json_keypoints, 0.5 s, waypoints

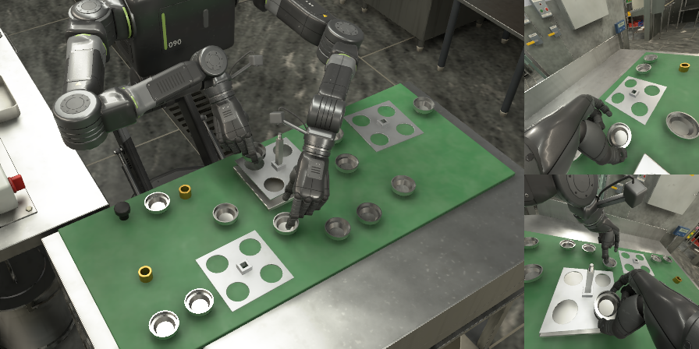R 446 -31 95, 13 32 -94, 92 -38 0, 34, tips 15 13 124, 15 79 125, 6 44 64, -10 42 57, -22 42 52. L 628 -54 76, -16 -29 -94, -87 50 0, 44, tips 15 -6 125, 15 -87 125, 6 -43 74, -10 -40 66, -22 -39 60. Base. Camera 1326 -574 1079, -58 38 -72, 54 84 1
{"right": {"points": [430.6, -69.0, 208.1, 421.2, -20.7, 95.4, 471.0, -41.4, 95.3], "thumb": [15.2, 13.1, 124.3], "index": [15.4, 79.4, 125.3], "middle": [6.3, 44.5, 64.5], "ring": [-10.0, 41.9, 57.4], "little": [-21.6, 41.6, 51.9]}, "left": {"points": [647.5, -18.7, 188.7, 600.2, -37.8, 75.5, 655.3, -69.7, 75.8], "thumb": [15.4, -6.4, 124.6], "index": [15.1, -86.7, 125.3], "middle": [5.9, -43.4, 74.1], "ring": [-9.8, -40.2, 66.0], "little": [-21.7, -38.6, 59.5]}, "base": [0.0, 0.0, 0.000]}

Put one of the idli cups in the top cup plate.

{"right": {"points": [429.5, -67.6, 207.1, 427.6, -22.0, 94.4, 463.4, -37.1, 94.4], "thumb": [15.9, 20.3, 123.5], "index": [15.9, 72.1, 124.5], "middle": [6.3, 44.5, 64.4], "ring": [-9.5, 40.5, 58.4], "little": [-21.2, 41.6, 51.8]}, "left": {"points": [647.3, -19.7, 188.9, 600.1, -38.7, 75.7, 655.1, -70.5, 75.9], "thumb": [15.6, -6.7, 124.5], "index": [15.1, -86.1, 125.4], "middle": [5.7, -43.6, 73.6], "ring": [-9.8, -40.3, 66.0], "little": [-21.4, -38.5, 58.9]}, "base": [0.5, -0.3, 0.001]}
